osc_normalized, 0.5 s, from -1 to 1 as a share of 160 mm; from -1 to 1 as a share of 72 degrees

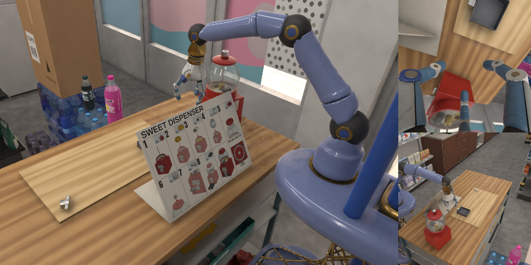R 618 118 199, 7 2 -100, 98 -21 6, 80, tips 0 -48 146, 42 24 146, -42 24 146. Base. Camera -113 915 766, 54 -63 -56, -74 -67 5

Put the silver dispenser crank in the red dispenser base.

[-0.018, 0.289, -0.373, -0.019, -0.001, 0.462, -0.13, 0.000, 0.000, 0.000, 0.000, 0.000, 0.000, 0.000, 0.000, 0.000, 0.000, 0.000, 0.000]
